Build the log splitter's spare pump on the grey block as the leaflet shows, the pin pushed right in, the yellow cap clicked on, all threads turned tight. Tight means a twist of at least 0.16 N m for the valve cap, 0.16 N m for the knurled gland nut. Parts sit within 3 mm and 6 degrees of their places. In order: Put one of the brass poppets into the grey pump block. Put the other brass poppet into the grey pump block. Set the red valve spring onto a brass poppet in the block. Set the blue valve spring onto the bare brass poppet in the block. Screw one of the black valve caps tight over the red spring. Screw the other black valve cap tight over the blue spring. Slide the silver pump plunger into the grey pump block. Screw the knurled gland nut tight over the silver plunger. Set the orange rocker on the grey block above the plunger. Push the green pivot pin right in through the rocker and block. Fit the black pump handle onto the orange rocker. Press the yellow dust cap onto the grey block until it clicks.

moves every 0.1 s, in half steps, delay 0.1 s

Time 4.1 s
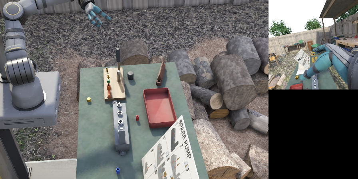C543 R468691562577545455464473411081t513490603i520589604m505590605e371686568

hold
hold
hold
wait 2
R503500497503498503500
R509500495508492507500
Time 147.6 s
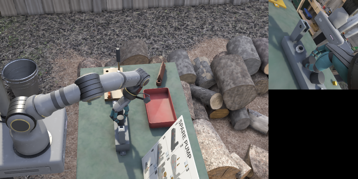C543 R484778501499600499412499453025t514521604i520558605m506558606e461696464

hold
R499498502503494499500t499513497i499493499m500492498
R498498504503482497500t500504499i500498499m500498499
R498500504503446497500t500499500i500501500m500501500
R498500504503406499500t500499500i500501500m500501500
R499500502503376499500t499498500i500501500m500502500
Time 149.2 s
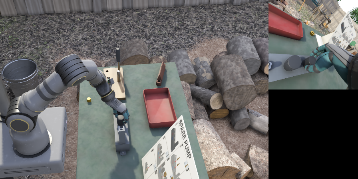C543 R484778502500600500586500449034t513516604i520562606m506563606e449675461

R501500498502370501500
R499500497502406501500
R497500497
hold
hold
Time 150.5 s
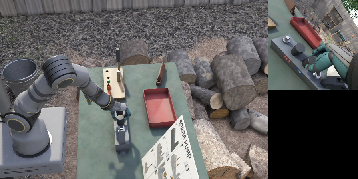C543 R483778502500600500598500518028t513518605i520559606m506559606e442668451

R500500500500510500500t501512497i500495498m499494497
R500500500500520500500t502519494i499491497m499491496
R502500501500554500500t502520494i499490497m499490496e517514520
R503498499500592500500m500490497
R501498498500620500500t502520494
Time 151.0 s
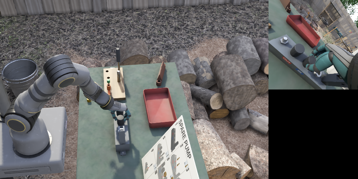C543 R484778502500600500600500505025t513520604i520557605m505558605e443669453

R499498497498632499500
R498500499497636501500
R498500499497636501500e544562549
R497498501499636502500
R497498501499638502500
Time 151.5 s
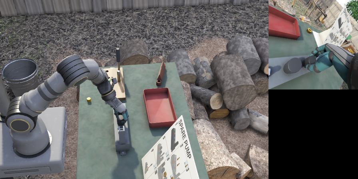C543 R484778502500600500566500425024t512520604i520556605m506558605e451678463

R497498501499638502500
R497498501497636501500t504519494m499489496
R497498501497636501500
R497498501500636500500
R497498503500638500500t507519495i497490498
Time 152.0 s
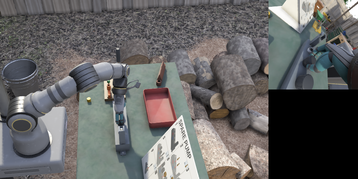C543 R484778501500600500475500403024t510521604i521557605m505559605e457690469

R498498504500632500500
R499498502499596502500
Rt511518494i497488496
hold
hold
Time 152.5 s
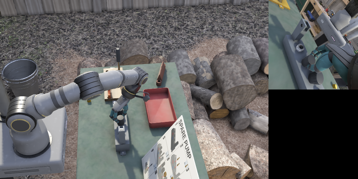C543 R483778502500600499414500449022t509522604i521558606m505556605e460696465

Rt512518494i497487496m500493497
hold
Rt506509498i498493499m500496499
R503498497501498498500t499500500i500499500m500499500
R502498496501474498500t500499500i500501500m500501500
R502500496503434499500t501498500i500501500m500501500
R501500498500398500500t501498500i500502500m500502500
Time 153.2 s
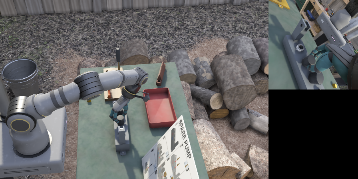C543 R483778502500600500417500445026t508521604i522560606m505558605e460695465

R501500498500376500500t500498500i500502500m500502500
R500498500500392500500t500497500i500503500m500503500
R501498498500432500500t500498500i500501500
R501498498500470500500
Rt501499500
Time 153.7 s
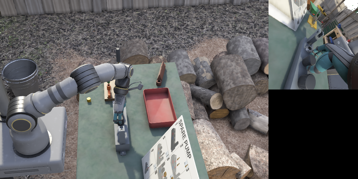C543 R484778502500600500471500404032t509518604i522563606m505561605e458691469

Rt502499501i499499500
Rt503499501m501500500
R500498500500500500500
Rt502500500
Rt501506500i499493500m500495500
R499500497500502500500
R499500497500504500500t501505500i499499499m500500499
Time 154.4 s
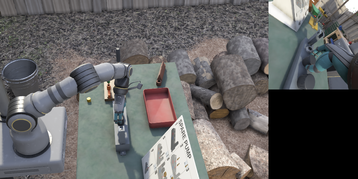C543 R484778502500600500473500404029t512519605i521561606m505560606e457691469

R500500500500506500500t501501500i499496499m500499499
R500500500500508500500t501509498i499492498m500495498
R500500500500512500500t502518495i499487497m500490497
R500498500500532500500t502523492i498484496m499487496
R500498500500566500500
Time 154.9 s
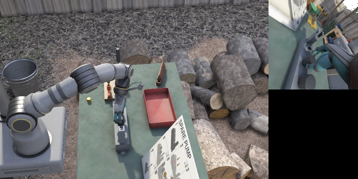C543 R484778502500600500467500406025t512522604i521559606m506558605e458691469

R500498500500598500500
R500498500500616500500t506522492
R499498502500602500500t509522493
R500498500502566501500
Rt515521493
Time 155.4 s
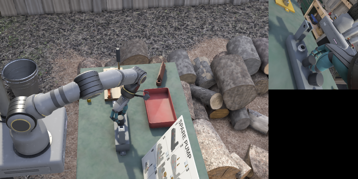C543 R483778502500600500417500445021t504524603i522558606m505557605e460695465

R503498499
Rt516520493i497485495m500492497
hold
R503498497500500500500t511515496i497488497m500495498
R504498495500498500500t504505499i498496499m500499499
R504498495500488500500t499500500i499500500m500501500
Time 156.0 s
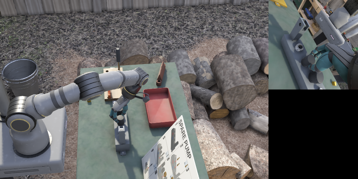C543 R483778502500600500413500451019t505525603i522558606m504555604e461696464

R503498497501452498500t500499500i500501500m500501500
R502498496501414498500t501498500i500501500m500502500
R502498496501384498500t501497500i500502500m500502500
R502498494500378500500t502494500i499503499m500505500
R501498498500410500500t505495501m501505500
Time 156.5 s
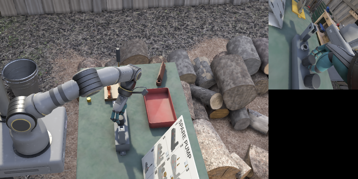C543 R483778502500600501444501417026t505522603i522561606m504559605e459694467

R501498498500450500500t506496501i499501499m501505500
Rt505498501i499499500m501501501
hold
Rt502499500
Rm500499500
Rt501500500
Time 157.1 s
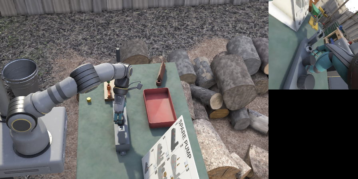C543 R484778502500600500472500404034t512516604i520562605m505562605e457691468

hold
R499500497
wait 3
Rt501502500i500498500m500497500
R500498500500502500500t501504500i500495500m500495500
R500498500500504500500t500504500m500495500
R500498500500506500500t500504500i500501500m500494500
R500500500500510500500t500499500i499499500m500499499
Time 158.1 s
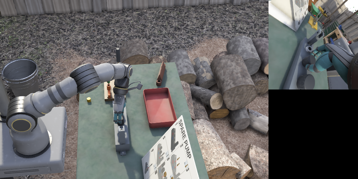C543 R483778502500600500471500404028t513519604i521560606m505559606e457691468

R500500500500518500500t501509498i499493499m500494498
R501500498500550500500t502518495i499488497m500491496
R501498498500584500500t502520494i499488497m500489496
R500498500500608500500t503521493i498488497m499488495
R500498500499612502500t506524492i498488497m499487495
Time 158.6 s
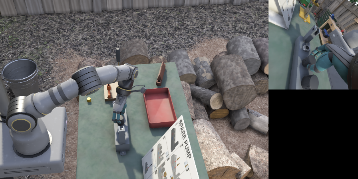C543 R483778501500600500442500418024t509521604i521558605m506558605e459693468

R500498500499584502500t509524491i497487496
Rt513524492
hold
hold
Rt515522492i497486496
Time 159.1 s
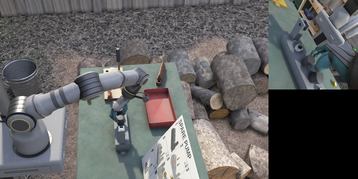C543 R483778502500600500413500451019t505524603i521557605m506555604e461696464

hold
R501498498t516523491
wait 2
Rt517523491i496485495m499491496
Rt512521493i496486496m499492497
R503498493500498500500t507510498i498494499m500497499
R504498491501494498500t499500500i501500500m501501500
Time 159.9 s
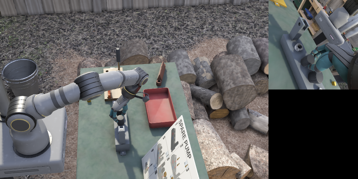C543 R483778503500600500413500451019t507524603i522558605m505553604e461696464

R504498491501462498500t500499500i500501500m501502500
R503500493501418498500t501499500i500502500m500502500
R503500493500382500500t502499500i500502500m500502500
R504498495500364500500t501497500i500504500m500504500
R503498497500358500500t504495500i499504499m500505500
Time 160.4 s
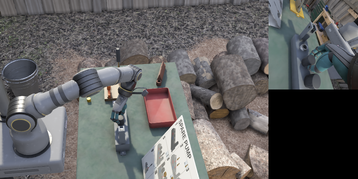C543 R483778502500600500442500418026t507521604i522561606m505557605e459694467

R501498498501356498500t505495501i498501500m500505501
R499498497501356498500t505497501m500504501
R499498497500358500500m500501500
R501498498500360500500t501501500
R501498498500360500500m500499500
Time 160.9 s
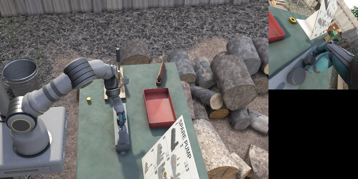C543 R484778502500600500540500409034t512516604i520563606m505563605e454683467

R501498498500358500500
R499498497500358500500e455444442
R498498499500358500500
R500500500503360499500
R498500499502392501500
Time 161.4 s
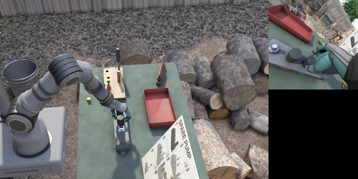C543 R484778502500600500599500487033t512517604i520563606m505562605e445671457

R497500497502436501500
hold
hold
R503500499500500500500
hold
